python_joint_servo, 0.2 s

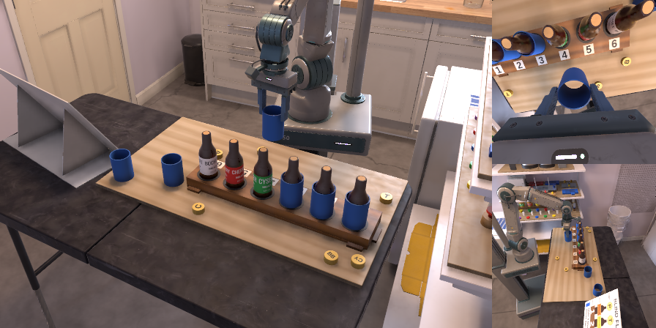R joints -43 6 -56 111 6 66 8, 450 -65 233, 1 1 -100, -40 -92 -1, 58. Torso joints 548. Base. Camera 1541 107 851, -79 -18 -58, -21 98 -1
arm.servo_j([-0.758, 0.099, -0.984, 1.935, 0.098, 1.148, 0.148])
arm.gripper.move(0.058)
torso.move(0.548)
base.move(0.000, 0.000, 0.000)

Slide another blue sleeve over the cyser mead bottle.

arm.servo_j([-0.709, 0.254, -1.032, 1.719, 0.233, 1.292, 0.169])
arm.gripper.move(0.048)
